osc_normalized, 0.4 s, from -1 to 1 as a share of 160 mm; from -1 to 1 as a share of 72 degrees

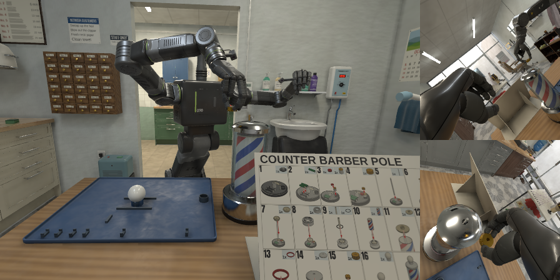R 566 -151 365, 0 0 -100, 97 24 0, 22, tips 15 29 124, 24 67 125, 6 66 125, -10 43 56, -22 42 51. L 442 269 426, 48 -51 -71, -39 60 -69, 16, tips 15 -31 124, 21 -62 125, 4 -62 126, -12 -62 122, -28 -65 109. Base. Camera 1103 -502 397, -87 45 -22, 45 89 2

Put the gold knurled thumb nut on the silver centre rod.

[0.085, 0.306, -0.051, -0.004, 0.000, 0.063, 0.85, 0.000, 0.000, 0.000, 0.000, 0.000, 0.000, 0.000, 0.000, 0.000, 0.000, 0.000, 0.000, 0.000, 0.000, 0.000, 0.003, 0.005, -0.002, 0.000, 0.000, 0.000, 0.67, 0.000, 0.000, 0.000, 0.000, 0.000, 0.000, 0.000, 0.000, 0.000, 0.000, 0.000, 0.000, 0.000, 0.000, 0.000, 0.000, 0.000, 0.000]
